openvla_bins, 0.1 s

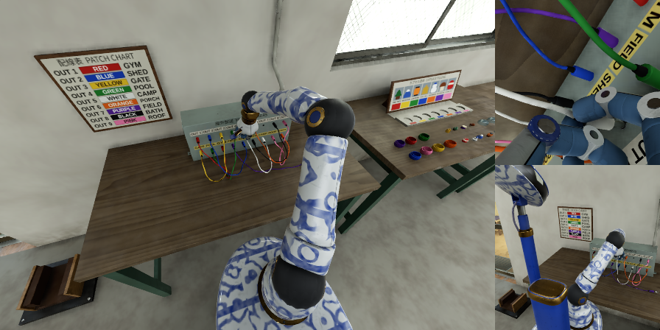R -9 -131 872, -10 35 93, -29 -90 31, 14, tips 0 28 103, 8 0 130, -8 0 130. Base. Camera 705, 0 -66 -75

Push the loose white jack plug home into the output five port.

128 128 128 128 128 128 1 128 128 128 128 128 128 128 128 128 128 128 128
